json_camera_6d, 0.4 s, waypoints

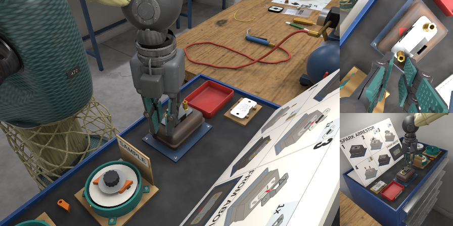R -12 14 507, 6 74 67, 96 13 -23, 19. Camera 438, -5 -74 -67
{"arm": {"position": [-0.012, 0.014, 0.507], "rotation": [0.262, -0.658, 0.706, 0.963, 0.133, -0.234], "gripper": 0.019}}

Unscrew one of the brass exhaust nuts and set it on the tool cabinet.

{"arm": {"position": [-0.025, 0.005, 0.517], "rotation": [0.907, -0.320, 0.274, 0.417, 0.587, -0.694], "gripper": 0.025}}
